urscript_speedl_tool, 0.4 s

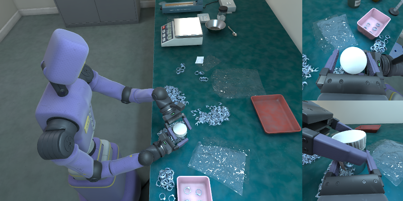R 62 803 468, 83 0 55, 55 0 -83, 57. L 63 761 459, 46 56 -69, -83 0 -55, 68. Camera 881, -6 77 64, 100 8 0

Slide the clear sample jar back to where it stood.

speedl(in_tool([0.000, 0.000, 0.000, 0.00, 0.00, 0.00]), a=5) # right
rq_move(77) # right
speedl(in_tool([0.000, 0.001, -0.001, -0.01, 0.00, 0.00]), a=5) # left
rq_move(84) # left
